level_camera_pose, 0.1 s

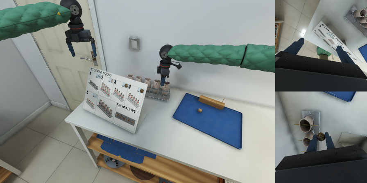R 169 474 676, 0 100 -1, -8 -1 -100, 26. L -298 265 655, 0 100 0, 100 0 0, 110. Base. Camera 640, 0 63 77, 100 0 0
R542619419500600499492499400026 L425566414500600500600500500110 B500500500

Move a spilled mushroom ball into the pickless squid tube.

R531616427500600500484500401025 L425567414
